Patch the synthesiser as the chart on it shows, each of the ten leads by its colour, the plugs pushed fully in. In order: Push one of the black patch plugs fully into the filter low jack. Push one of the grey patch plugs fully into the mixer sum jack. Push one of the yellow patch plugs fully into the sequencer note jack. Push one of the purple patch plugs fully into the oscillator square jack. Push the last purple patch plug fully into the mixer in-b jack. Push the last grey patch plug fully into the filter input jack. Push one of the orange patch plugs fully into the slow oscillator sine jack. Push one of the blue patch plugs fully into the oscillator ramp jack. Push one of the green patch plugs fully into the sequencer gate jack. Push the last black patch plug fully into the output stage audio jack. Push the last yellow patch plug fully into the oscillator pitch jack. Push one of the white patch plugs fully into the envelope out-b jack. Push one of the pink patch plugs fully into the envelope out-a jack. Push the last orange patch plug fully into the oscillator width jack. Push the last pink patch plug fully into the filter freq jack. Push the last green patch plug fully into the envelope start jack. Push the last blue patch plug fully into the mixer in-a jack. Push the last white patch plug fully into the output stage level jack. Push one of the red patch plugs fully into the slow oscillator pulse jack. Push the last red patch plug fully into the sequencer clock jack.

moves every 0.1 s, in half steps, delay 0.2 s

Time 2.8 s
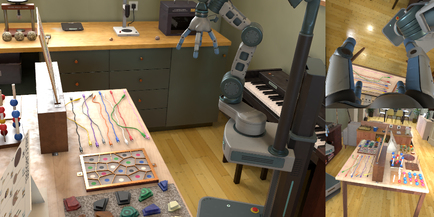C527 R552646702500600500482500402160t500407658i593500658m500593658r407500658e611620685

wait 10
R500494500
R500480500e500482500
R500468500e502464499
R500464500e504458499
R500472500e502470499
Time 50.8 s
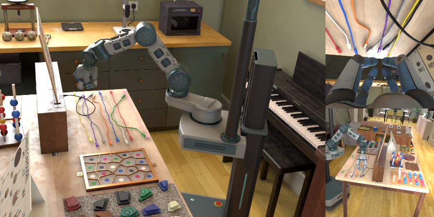C527 R412710719477583550412461525022t500479658i521500658m500521658r479500658e489626679

R506498506497538499500
R508496506497540499500
R508496506497540499500
R506498504497538499500
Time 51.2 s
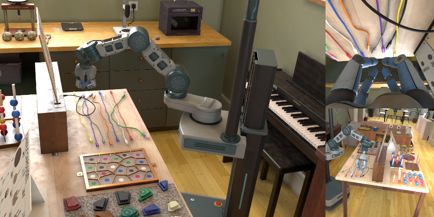C527 R414709721493585552422462550022t500479658i521500658m500521658r479500658e482631676

R506500506497536499500
R505500509500530500500
R506502506500522500500e450574471
R509504501500512500500e468548475
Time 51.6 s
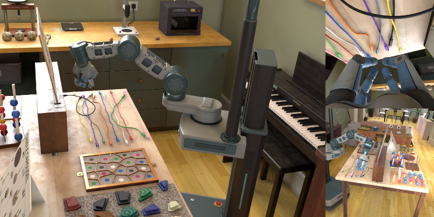C527 R416709722507586550439464570022t500479658i521500658m500521658r479500658e472641672

Re492512488
hold
R502500506500502500500e504492505
R505508509500506500500e498502507
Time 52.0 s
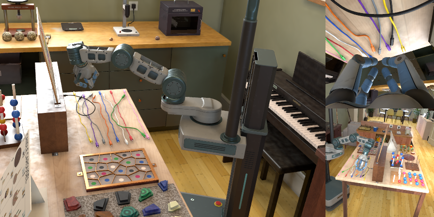C527 R417709722511586549444464575022t500479658i521500658m500521658r479500658e465650668

R510514516501510502500e491514505
R507514514500508500500
R503510509
R501504508
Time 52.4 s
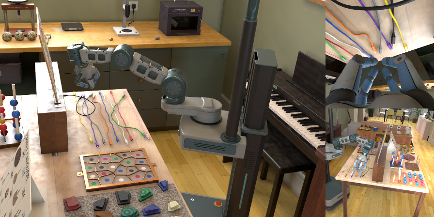C527 R418711724513586549448464578022t500479658i521500658m500521658r479500658e465651669

R499502504
R498502501500500500500
hold
Re500500511
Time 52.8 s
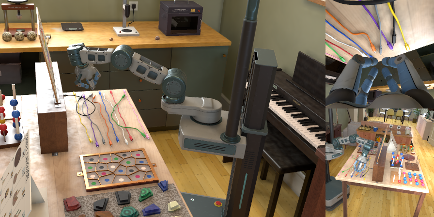C527 R418712725514586548449464578022t500479658i521500658m500521658r479500658e465652670

hold
hold
hold
hold
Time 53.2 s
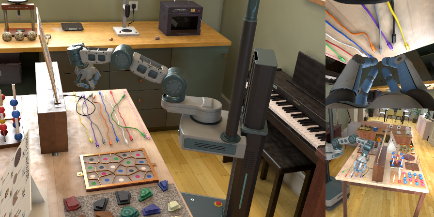C527 R418712726514586548449464578022t500479658i521500658m500521658r479500658e465652672

R499502503
R497514503498498501500e515478520
R495532504498496501500e526466533
R499544509496496501500e525474536
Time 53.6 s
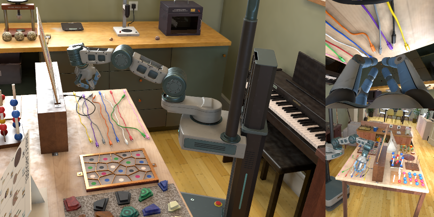C527 R418713726514586548449464578022t500479658i521500658m500521658r479500658e465652672

R497550503496496501500
R496538499
R498520501
R498508501
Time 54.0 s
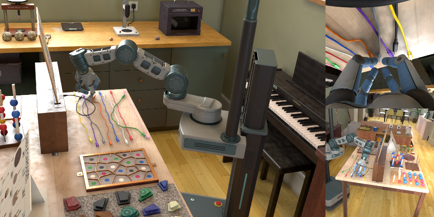C527 R417722727512587548447466577022t500479658i521500658m500521658r479500658e469648678

R500504500
R502502499
hold
R502500499
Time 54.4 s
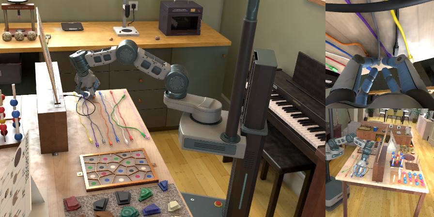C527 R417724727512587547447466577022t500479658i521500658m500521658r479500658e469648679

R502502499
hold
R502500499
hold
